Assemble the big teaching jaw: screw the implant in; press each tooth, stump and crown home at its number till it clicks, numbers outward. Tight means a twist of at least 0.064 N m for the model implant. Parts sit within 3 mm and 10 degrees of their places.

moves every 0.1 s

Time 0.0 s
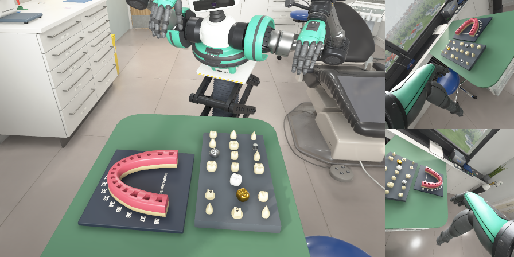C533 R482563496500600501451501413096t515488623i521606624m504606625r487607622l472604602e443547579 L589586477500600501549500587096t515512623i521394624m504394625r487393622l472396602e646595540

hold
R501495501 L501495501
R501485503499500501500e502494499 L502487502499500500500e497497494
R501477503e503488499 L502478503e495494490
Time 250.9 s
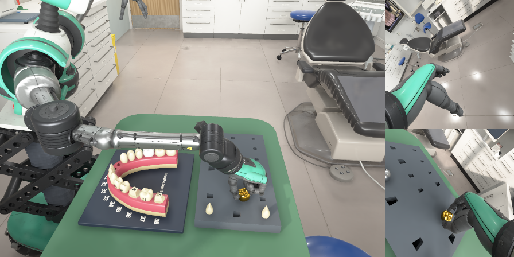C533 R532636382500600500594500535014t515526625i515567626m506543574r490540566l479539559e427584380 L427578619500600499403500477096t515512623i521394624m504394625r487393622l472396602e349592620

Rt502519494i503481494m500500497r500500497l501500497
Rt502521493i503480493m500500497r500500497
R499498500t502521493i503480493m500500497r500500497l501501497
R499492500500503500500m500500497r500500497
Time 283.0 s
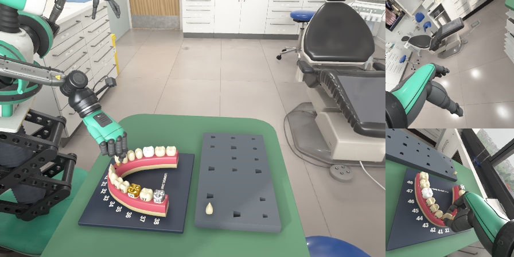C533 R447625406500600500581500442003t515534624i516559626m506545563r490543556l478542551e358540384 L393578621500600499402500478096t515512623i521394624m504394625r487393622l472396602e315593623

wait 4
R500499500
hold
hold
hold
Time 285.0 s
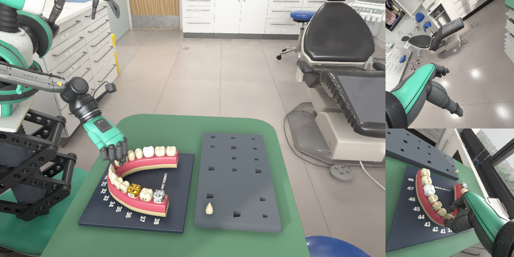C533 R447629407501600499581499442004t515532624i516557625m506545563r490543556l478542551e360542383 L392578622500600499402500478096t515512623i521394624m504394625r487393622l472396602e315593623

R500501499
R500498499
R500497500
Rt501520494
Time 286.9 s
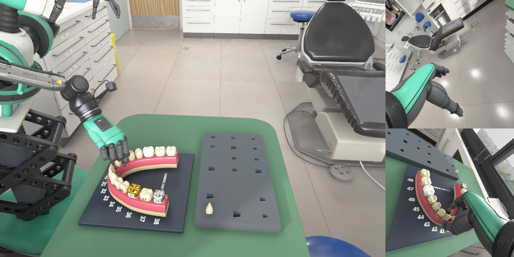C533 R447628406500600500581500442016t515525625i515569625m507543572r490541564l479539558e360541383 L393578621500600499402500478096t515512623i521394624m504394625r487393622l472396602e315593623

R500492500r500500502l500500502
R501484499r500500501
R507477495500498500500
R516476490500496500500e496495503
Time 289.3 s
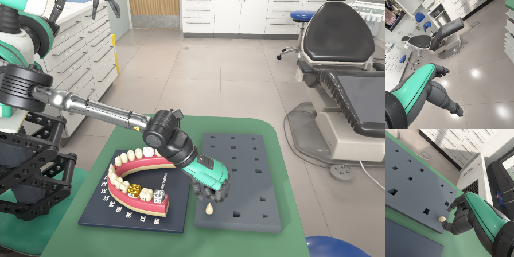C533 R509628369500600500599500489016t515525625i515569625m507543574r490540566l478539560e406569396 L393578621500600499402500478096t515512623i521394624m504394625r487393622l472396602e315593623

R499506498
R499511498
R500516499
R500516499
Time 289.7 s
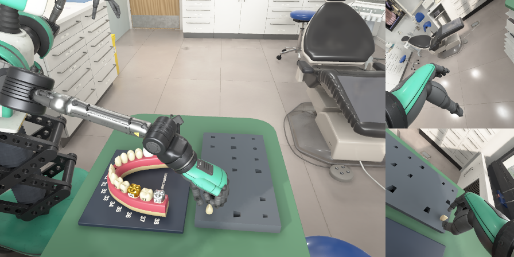C533 R509632368500600500599500489016t515525625i515569625m507543574r490540566l478539560e407571396 L393578621500600499402500478096t515512623i521394624m504394625r487393622l472396602e315593623

R500514500
R500508500
hold
R500500500
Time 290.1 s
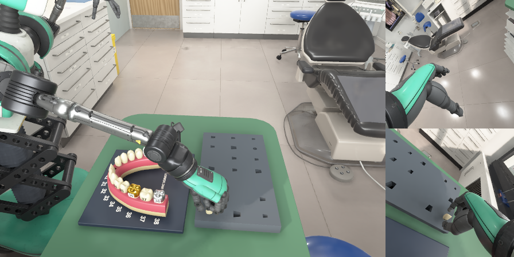C533 R509636368500600500599500489016t515525625i515569625m507543574r490540566l478539560e407573397 L393578621500600499402500478096t515512623i521394624m504394625r487393622l472396602e315593623

Rt500504500i500497500
Rt500506500i500495500
Rt500506500i500495500
Rt500505500i500495500
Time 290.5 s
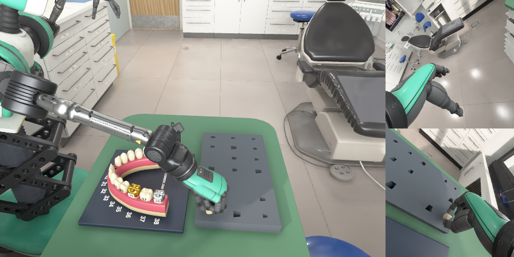C533 R509636368500600500599500489008t515531625i515564625m507543574r490540566l478539560e407573396 L393578621500600499402500478096t515512623i521394624m504394625r487393622l472396602e315593623

Rt500505500i500495500
Rt500505500i501495500
Rt500500499i501495500
Rt500504499i500496499
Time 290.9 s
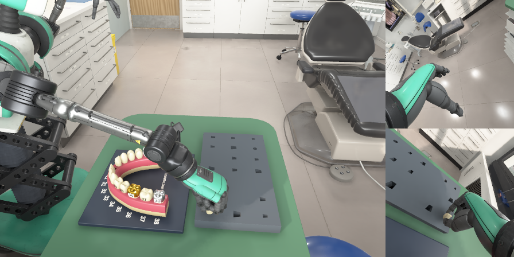C533 R509636368500600500599500489004t515532625i516560626m507543574r490540566l478539560e407573396 L393578621500600499402500478096t515512623i521394624m504394625r487393622l472396602e315593623

Rt501511497i501491497m500500498r500500498l501500498
Rt501519494i502486494m500500497r500500497
Rt502519493i503484493m500500497r500500497l501501497
R500498500t502519493i503484494m500500497r500500497
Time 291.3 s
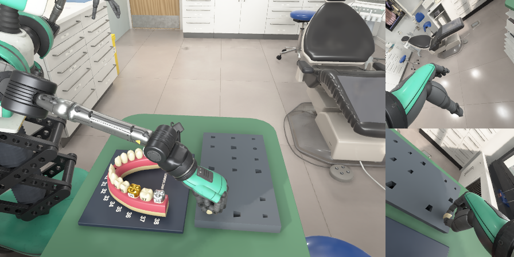C533 R509636368500600500599500489001t515535624i516559625m507544571r490540563l479540557e407573396 L393578621500600499402500478096t515512623i521394624m504394625r487393622l472396602e315593623

R501496500m500500497r500500497l501500498
R501489500t503518494m500500497r500500497l500500498
R500482500i502483493m500500497r500500497l500500498
R497471501
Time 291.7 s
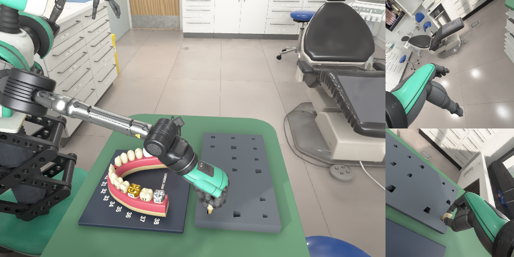C533 R509631368500600500599500489001t514535624i516559625m507544567r490540559l479540554e407571397 L393578621500600499402500478096t515512623i521394624m504394625r487393622l472396602e315593623

R492463502500501500500m500500497r500501497l500501498
R481457507500503500500
R469459513500504501500e458474471
R458468519500504501500i503483494m500501498r500501499l500501498e448491463
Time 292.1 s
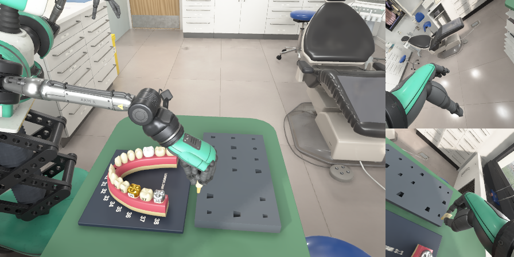C533 R501615372500600500599500485001t514535624i516559625m507544565r490541557l478541552e396561389 L393578621500600499402500478096t515512623i521394624m504394625r487393622l472396602e315593623

R452479523500504501500e446512462
R449491525500504501500e450537465
R449498527500503501500t504517494r499501499e460567473
R450501530500502501500e474587487
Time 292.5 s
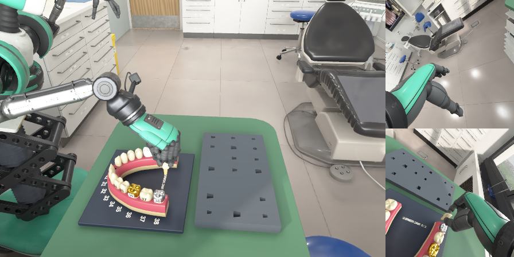C533 R483611381501600500598499481001t515535624i516559625m507545563r490542556l478542551e376575375 L393578621500600499402500478096t515512623i521394624m504394625r487393622l472396602e315593623

R450501530500503501500e482583500
R449500528500504501500
R446501526500504502500
R446502526500503502500
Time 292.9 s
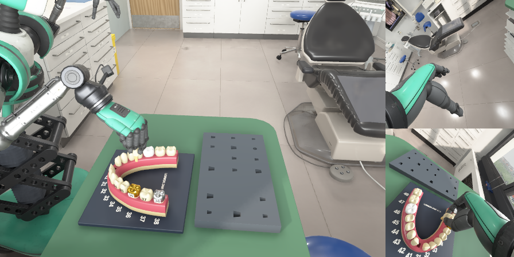C533 R460610395502600500597498476001t515535624i516559625m507545563r490542556l478542551e368605377 L393578621500600499402500478096t515512623i521394624m504394625r487393622l472396602e315593623

R449506525500503502500
R460513520500503502500
R472520514
R485522507
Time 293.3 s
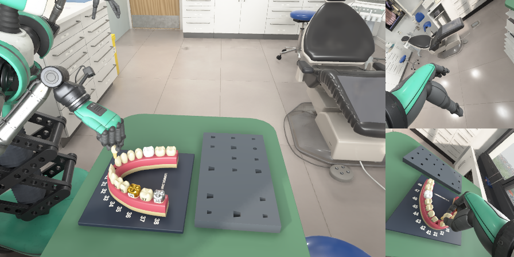C533 R446616403502600500596498473001t515535624i516559625m507545563r490542556l478542551e360617381 L393578621500600499402500478096t515512623i521394624m504394625r487393622l472396602e315593623

R494520502
R499512500
hold
hold
hold
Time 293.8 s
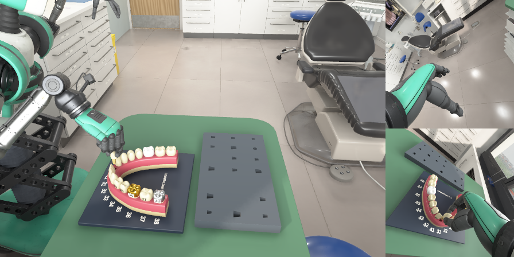C533 R445620403500600500596500473001t515535624i516559625m507545563r490542556l478542551e357620383 L393578621500600499402500478096t515512623i521394624m504394625r487393622l472396602e315593623

R500500497500502501500
R500502495500505500500
R500506496500506500500
R499510498500505500500
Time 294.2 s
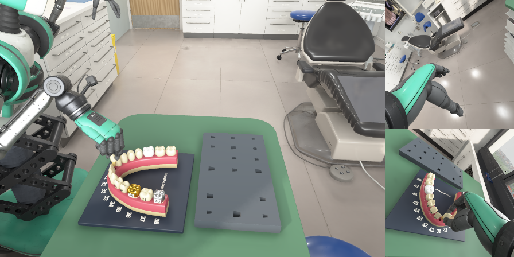C533 R445622401500600500594500467001t515535624i516559625m507545563r490542556l478542551e357620383 L393578621500600499402500478096t515512623i521394624m504394625r487393622l472396602e315593623

R499509498500503500500
R500507499
R500506500
R500505500
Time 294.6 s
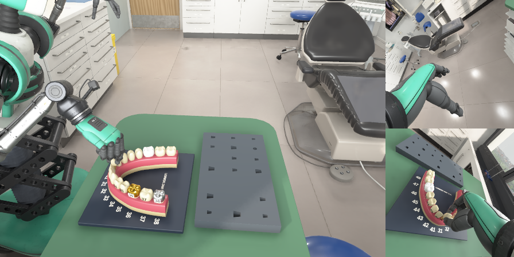C533 R445625401500600500594500465001t515535624i516559625m507545563r490542556l478542551e355622383 L393578621500600499402500478096t515512623i521394624m504394625r487393622l472396602e315593623

hold
hold
R500500500
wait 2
R499504500
R499508500e493501501
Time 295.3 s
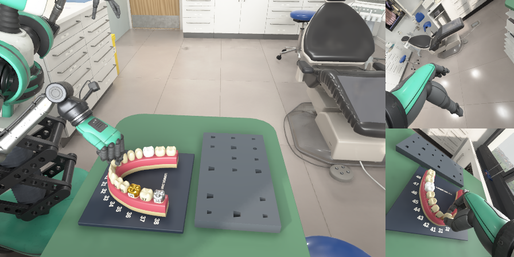C533 R445625401500600500594500465001t515535624i516559625m507545563r490542556l478542551e355622384 L393578621500600499402500478096t515512623i521394624m504394625r487393622l472396602e315593623

R498510500
R498509499
R499510500
R500511500
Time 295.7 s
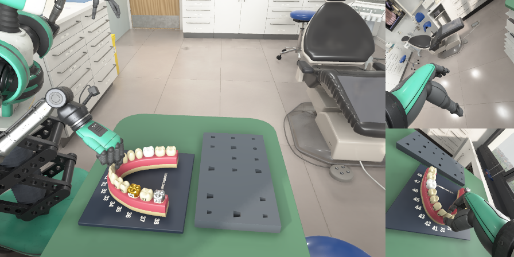C533 R444629401501600500594499465002t516535624i516559625m507545563r490542556l478542551e352623385 L393578621500600499402500478096t515512623i521394624m504394625r487393622l472396602e315593623

R500513499
R501515499
Rt501518494r500501500
hold
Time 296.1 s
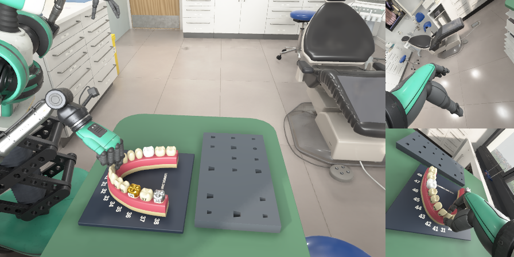C533 R444629401502600499594498465002t516534624i516558625m507545563r490543556l478542551e351623385 L392578622500600499402500478096t515512623i521394624m504394625r487393622l472396602e315593623

R500510499
R500506499
R501502499
R500499499
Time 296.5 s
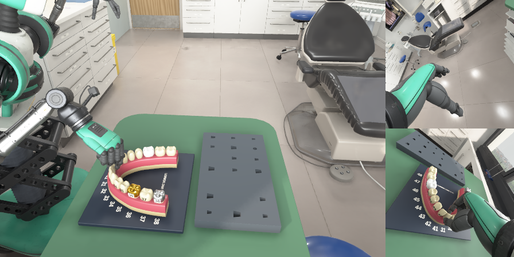C533 R444629401501600500594499465002t516534624i516558625m507545563r490543556l478542551e352623385 L393578621500600499402500478096t515512623i521394624m504394625r487393622l472396602e315593623

R500498499
hold
hold
Rt500510497i501492497
Rt500501500i500501500
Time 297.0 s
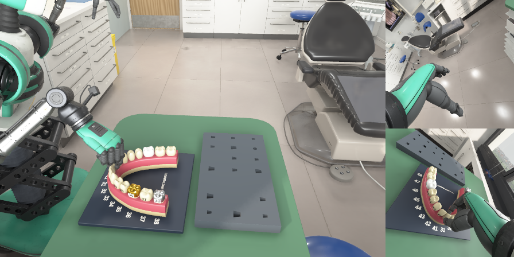C533 R444629401500600500594500465002t516534625i516558625m507545563r490543556l478542551e352623384 L393578621500600499402500478096t515512623i521394624m504394625r487393622l472396602e315593623

Rt500499500
Rt500499500i500501500
Rt500498500i500502500
Ri500503500
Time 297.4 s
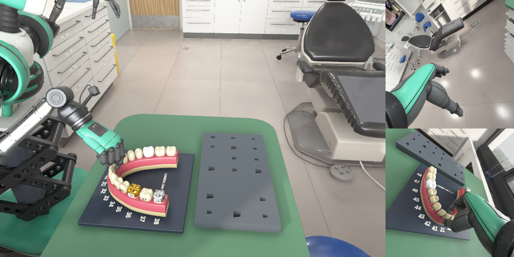C533 R444629401500600500594500465006t516531625i516560625m507545563r490543556l478542551e352623384 L393578621500600499402500478096t515512623i521394624m504394625r487393622l472396602e315593623

Rt499492499i499508500m500500502r500498503l500499503
Rt499491499i499510500m500499507r500499503
Rm500500505r500498506l501498506
Rt500497500m500500503r500500504l500499504
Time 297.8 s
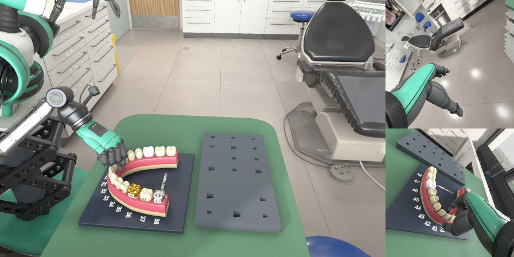C533 R444629401500600500594500465020t515523624i515570625m507544569r490541561l478540556e352623384 L393578621500600499402500478096t515512623i521394624m504394625r487393622l472396602e315593623

Rm499500502r500500504l500500503
Rm499499505r500500502l500500502
R500496500m500499504r500500502
R500489500m500500503l501500501
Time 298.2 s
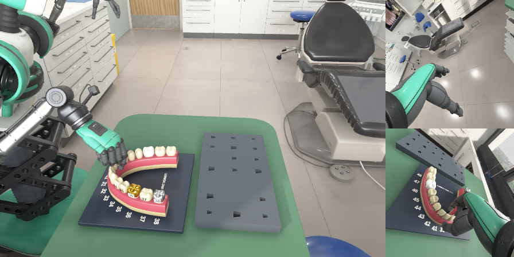C533 R444628401500600500594500465020t515522624i515571625m506543573r490541564l478540558e353623384 L393578621500600499402500478096t515512623i521394624m504394625r487393622l472396602e315593623

R500478500r500500501l501500501
R499468499r500499501
R496460495500499500500m500500501
R492454488500498500500r500499501e514481490
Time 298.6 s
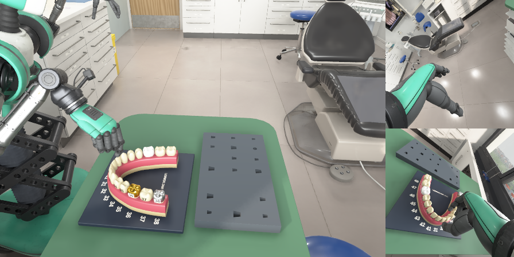C533 R444616400500600500594500465020t515522624i515571625m506543574r490541565l479539559e358619382 L393578621500600499402500478096t515512623i521394624m504394625r487393622l472396602e315593623

R486455479500497500500e504480489
R481462470500496500500e494483490
R478473466500496501500e484488492
R478484466500497501500e480492495
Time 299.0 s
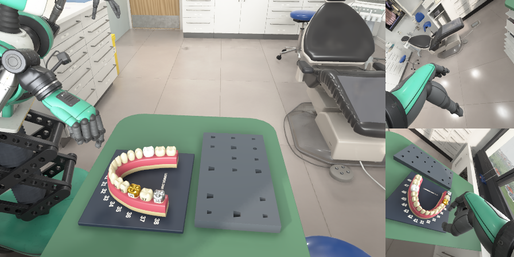C533 R436600388500600500596500471020t515522624i515571625m506543574r490540566l479539559e357612378 L393578621500600499402500478096t515512623i521394624m504394625r487393622l472396602e315593623

R482491472500498500500e480495497
R487497480e485498499
R493500488500499500500e492500500
hold
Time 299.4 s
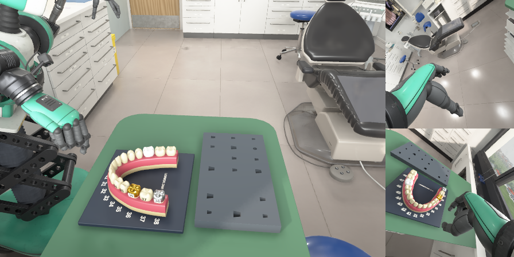C533 R431599380501600500596499472020t515522624i515571625m506543574r490540566l479539559e350611377 L393578621500600499402500478096t515512623i521394624m504394625r487393622l472396602e315593623

hold
R500499500
hold
hold
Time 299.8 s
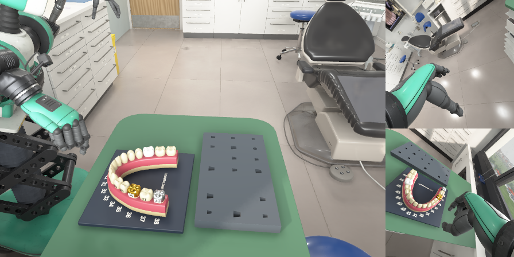C533 R431599380501600500596499472020t515522624i515571625m506543574r490540566l479539559e350611377 L393578621500600499402500478096t515512623i521394624m504394625r487393622l472396602e315593623

hold
hold
hold
hold
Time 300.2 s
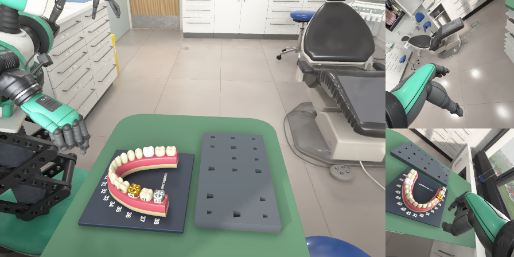C533 R431599380501600500596500472020t515522624i515571625m506543574r490540566l479539559e350611377 L393578621500600499402500478096t515512623i521394624m504394625r487393622l472396602e315593623

done
